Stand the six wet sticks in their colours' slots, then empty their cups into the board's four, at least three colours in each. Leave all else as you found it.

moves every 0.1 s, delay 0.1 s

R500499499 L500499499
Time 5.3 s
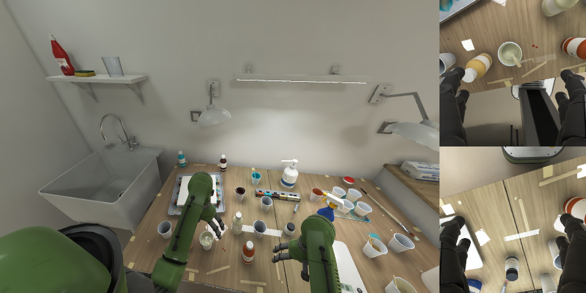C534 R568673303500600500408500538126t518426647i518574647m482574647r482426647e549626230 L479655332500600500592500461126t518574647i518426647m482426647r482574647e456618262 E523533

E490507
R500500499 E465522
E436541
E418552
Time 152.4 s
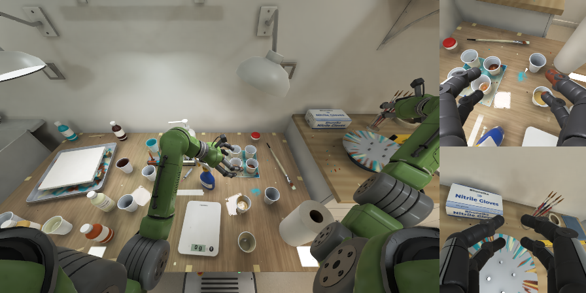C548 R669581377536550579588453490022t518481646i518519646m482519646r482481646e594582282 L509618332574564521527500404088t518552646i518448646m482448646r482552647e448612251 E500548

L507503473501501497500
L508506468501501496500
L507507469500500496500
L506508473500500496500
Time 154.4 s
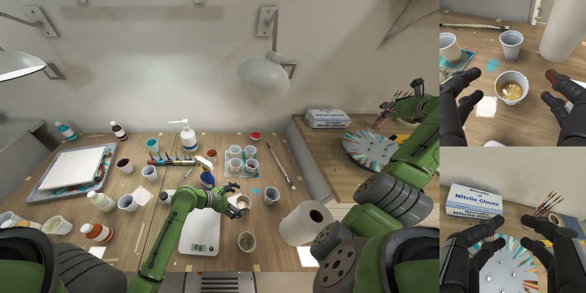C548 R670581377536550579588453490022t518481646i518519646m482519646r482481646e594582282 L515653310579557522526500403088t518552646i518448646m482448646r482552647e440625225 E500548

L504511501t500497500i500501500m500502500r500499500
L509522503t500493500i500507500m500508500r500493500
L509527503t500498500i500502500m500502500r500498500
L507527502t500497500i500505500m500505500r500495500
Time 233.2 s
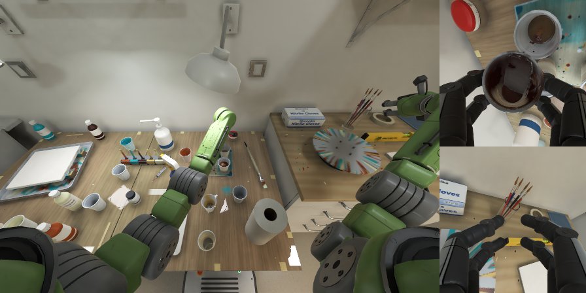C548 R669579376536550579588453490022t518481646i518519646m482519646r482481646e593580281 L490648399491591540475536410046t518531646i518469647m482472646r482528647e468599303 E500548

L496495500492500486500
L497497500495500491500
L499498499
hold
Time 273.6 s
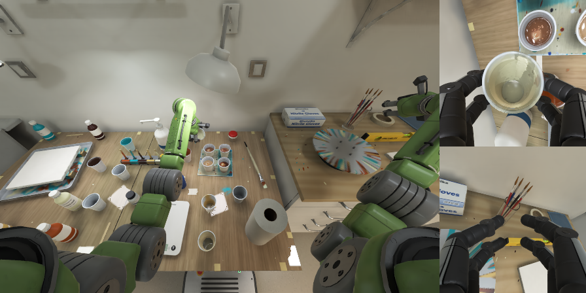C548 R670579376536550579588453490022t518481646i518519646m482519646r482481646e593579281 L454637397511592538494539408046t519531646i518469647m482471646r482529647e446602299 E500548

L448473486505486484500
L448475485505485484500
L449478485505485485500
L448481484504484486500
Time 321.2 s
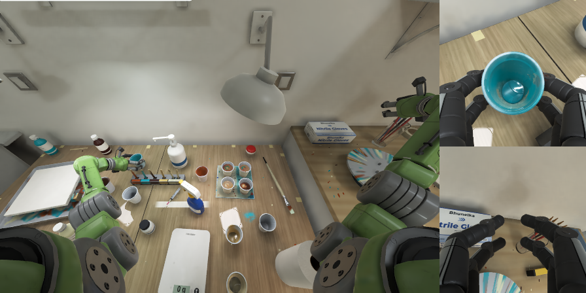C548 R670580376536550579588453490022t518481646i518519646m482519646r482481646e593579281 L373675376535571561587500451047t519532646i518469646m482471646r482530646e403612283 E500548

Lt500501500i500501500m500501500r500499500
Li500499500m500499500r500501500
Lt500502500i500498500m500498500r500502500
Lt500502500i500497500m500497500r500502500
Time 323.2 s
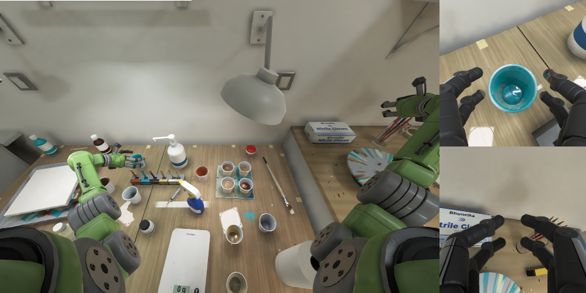C548 R670580376536550579588453490022t518481646i518519646m482519646r482481646e593579281 L373661375535571561587500451083t519550646i518451647m482450647r482550646e404610281 E500548

L494439488
L493444487
L494452489
L495465492
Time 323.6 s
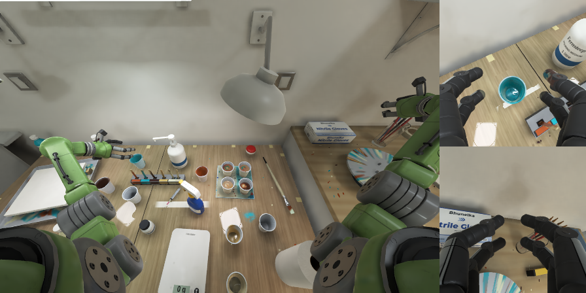C548 R670580377536550579588453490022t518481646i518519646m482519646r482481646e593579281 L370635371535571561587500451083t519550646i518451647m482450647r482550646e403601279 E500548

L497478495
L498490497
hold
hold
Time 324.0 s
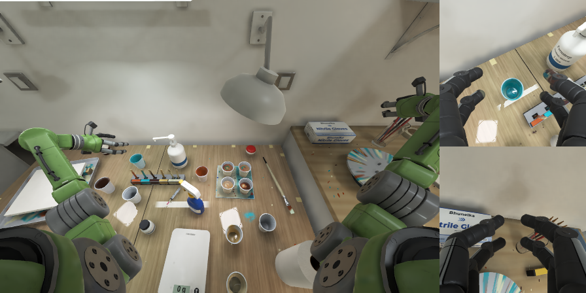C548 R670580377536550579588453490022t518481646i518519646m482519646r482481646e593579281 L369629370535571561587500450083t519550646i518451647m482450647r482550646e403598279 E500548

hold
hold
hold
hold
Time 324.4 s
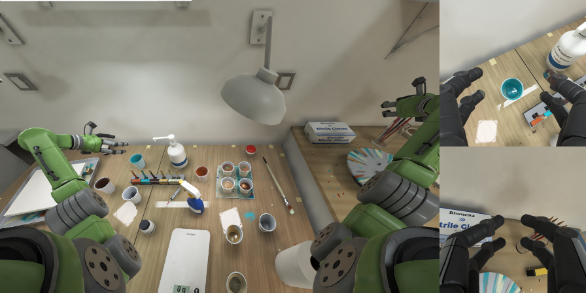C548 R670580377536550579588453490022t518481646i518519646m482519646r482481646e593579281 L369629370535571561587500450083t519550646i518451647m482450647r482550646e402598279 E500548

hold
hold
hold
hold
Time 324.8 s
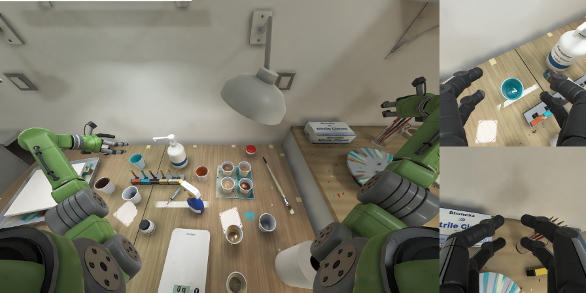C548 R670580377536550579588453490022t518481646i518519646m482519646r482481646e593579281 L369629370535571561587500450083t519550646i518451647m482450647r482550646e402598279 E500548

hold
hold
hold
hold
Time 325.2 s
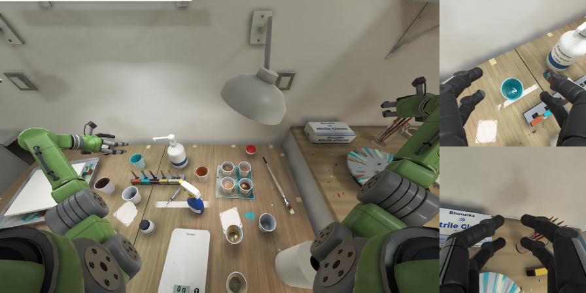C548 R670580377536550579588453490022t518481646i518519646m482519646r482481646e593579281 L369629370535571561587500450083t519550646i518451647m482450647r482550646e403598279 E500548

hold
hold
hold
hold
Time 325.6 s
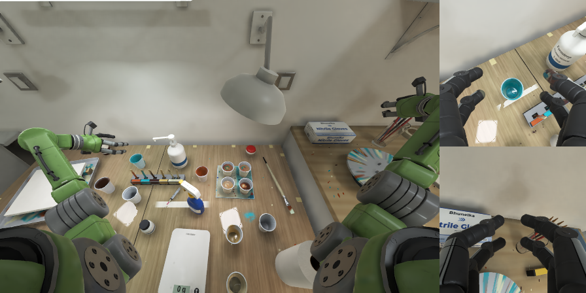C548 R670580377536550579588453490022t518481646i518519646m482519646r482481646e593579281 L369629370535571561587500450083t519550646i518451647m482450647r482550646e403598279 E500548

done
